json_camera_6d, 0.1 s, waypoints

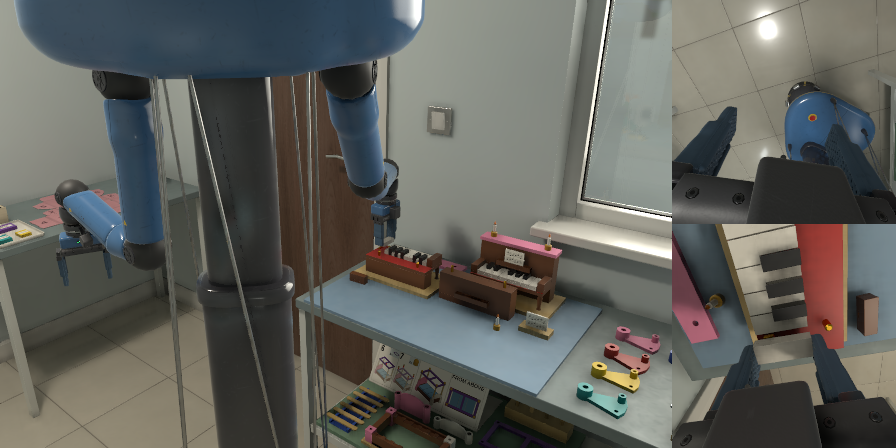R 157 46 1837, 2 93 36, -64 29 -71, 55. L -643 135 1496, 1 93 36, 92 -15 36, 94. Base. Camera 1563, -1 -93 -37
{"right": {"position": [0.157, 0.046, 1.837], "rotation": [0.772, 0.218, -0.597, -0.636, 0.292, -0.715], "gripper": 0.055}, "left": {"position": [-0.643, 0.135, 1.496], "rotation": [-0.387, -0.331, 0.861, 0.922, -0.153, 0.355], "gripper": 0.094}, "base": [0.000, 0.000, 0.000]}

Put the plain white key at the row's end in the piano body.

{"right": {"position": [0.157, 0.048, 1.838], "rotation": [0.771, 0.222, -0.597, -0.637, 0.294, -0.713], "gripper": 0.048}, "left": {"position": [-0.643, 0.136, 1.496], "rotation": [-0.380, -0.332, 0.863, 0.925, -0.152, 0.348], "gripper": 0.094}, "base": [0.001, 0.001, 0.000]}
